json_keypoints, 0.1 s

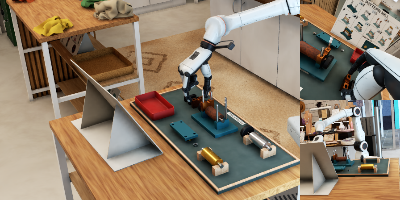R 597 -48 58, -3 10 -99, 96 29 0, 32, tips 21 30 177, 21 102 178, 9 64 89, -15 60 80, -31 59 72. Camera 970 1722 994, -9 -88 -46, -99 14 -8
{"arm": {"points": [600.5, -60.4, 177.7, 571.8, -55.4, 58.4, 621.2, -40.3, 58.4], "thumb": [20.5, 30.1, 176.7], "index": [21.3, 102.0, 177.9], "middle": [9.0, 64.3, 89.0], "ring": [-14.6, 60.2, 79.8], "little": [-31.1, 59.2, 72.5]}}

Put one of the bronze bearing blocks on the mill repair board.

{"arm": {"points": [600.0, -59.1, 211.8, 569.8, -54.9, 92.6, 622.5, -38.6, 92.5], "thumb": [20.5, 27.2, 176.7], "index": [21.3, 104.9, 177.9], "middle": [9.1, 63.8, 90.0], "ring": [-14.7, 60.0, 80.5], "little": [-30.8, 58.7, 73.5]}}
